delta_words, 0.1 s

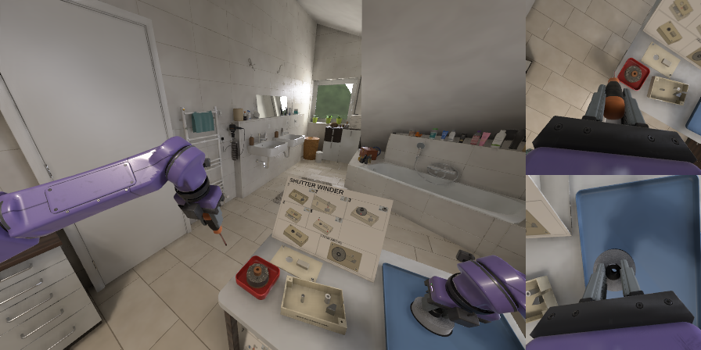R 445 486 289, 17 92 35, 90 0 -43, 27. L -138 293 395, 9 92 38, 97 0 -22, 29. Base. Camera 591, 0 38 93, 100 0 0

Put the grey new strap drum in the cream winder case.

R left 71 up 8 away 17 ccw 9 close 26 L left 1 away 1 close 29 B500500500
